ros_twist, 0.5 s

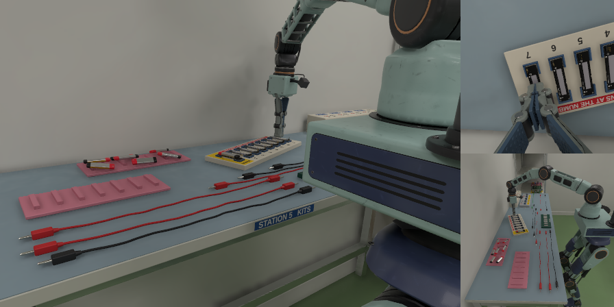R 628 -319 45, 0 1 -100, -32 95 1, 0. Base. Camera -188 500 284, 77 -58 -27, -60 -80 4

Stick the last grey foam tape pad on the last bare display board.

twist: {linear: {x: 0.000, y: 0.000, z: -0.011}, angular: {x: 0.00, y: 0.00, z: 0.00}}
gripper: {position: 0.000}
cmd_vel: {linear: {x: 0.000, y: 0.000}, angular: {z: 0.000}}
